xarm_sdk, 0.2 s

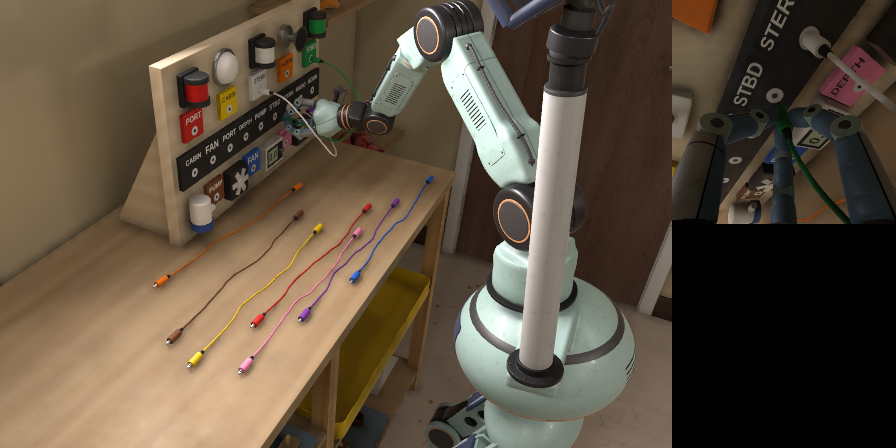R 641 -283 169, 96 2 -29, -29 0 -96, 8, tips 0 -14 145, 10 6 144, -9 4 143. Base. Camera -103 1043 877, 34 -76 -56, -90 -44 4
arm.set_servo_cartesian([640.8, -283.2, 169.1, -106.7, 0.1, -88.8])
arm.set_gripper_position(45)
arm.move_thumb(0.0, -13.9, 144.9)
arm.move_index(9.6, 6.5, 144.2)
arm.move_middle(-9.0, 4.2, 143.0)
base.move(0.0, 0.0, 0.0)

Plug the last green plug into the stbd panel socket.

arm.set_servo_cartesian([650.1, -283.9, 168.8, -108.1, 0.1, -88.7])
arm.set_gripper_position(170)
arm.move_thumb(0.0, 14.0, 124.9)
arm.move_index(-23.4, -13.6, 112.2)
arm.move_middle(23.0, -12.7, 114.1)
base.move(0.1, 0.0, 0.0)
